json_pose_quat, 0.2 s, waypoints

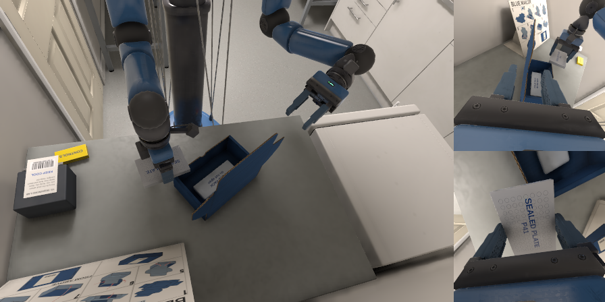R 502 -206 123, 2 2 -100, 99 17 3, 85. L 529 142 276, 41 -85 -34, -89 -45 3, 45. Base. Camera 846 -206 756, -46 25 -85, 29 95 12
{"right": {"position": [0.502, -0.206, 0.123], "rotation": [0.003, 0.644, 0.765, 0.014], "gripper": 0.085}, "left": {"position": [0.529, 0.142, 0.276], "rotation": [0.313, 0.702, -0.423, 0.480], "gripper": 0.045}, "base": [0.000, 0.000, 0.000]}

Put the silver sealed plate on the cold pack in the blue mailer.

{"right": {"position": [0.525, -0.098, 0.123], "rotation": [0.003, 0.564, 0.826, 0.007], "gripper": 0.082}, "left": {"position": [0.529, 0.143, 0.275], "rotation": [0.313, 0.700, -0.426, 0.480]}}
